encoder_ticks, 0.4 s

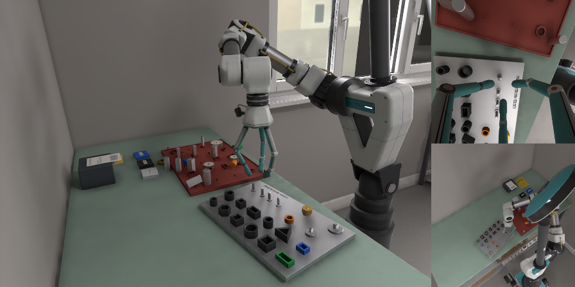R joints 140 25 -118 108 -58 72 79, 461 -4 921, 0 2 -100, -98 19 0, 39, tips 0 -26 199, 22 13 199, -22 13 200. Torso joints 204. Base. Camera 806 703 1301, -28 -90 -34, -95 31 -5
3639,2338,703,3275,1384,2863,2951,39,0,-26,199,22,13,199,-22,13,200,204,0,0,2048

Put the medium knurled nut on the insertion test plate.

3592,2533,718,3250,1295,2973,2312,39,0,-26,199,22,14,199,-22,13,200,204,0,0,2048
